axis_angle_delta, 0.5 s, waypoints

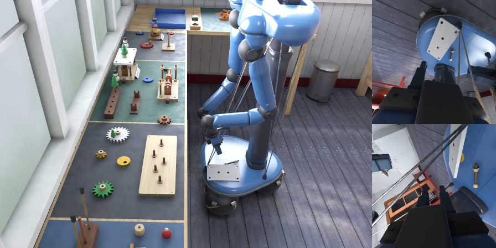R 139 34 463, -49 78 -38, 0 -44 -90, 28. L 171 196 527, -33 -7 -94, 21 -98 0, 38. Base. Camera 398 1642 1774, -2 -80 -59, -100 0 3

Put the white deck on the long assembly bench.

right position: -0.6 0.9 -11.4; rotation: 0.44 0.90 -0.04 0.5
left position: 0.0 0.0 -11.0
base: 0.0 0.0 0.0
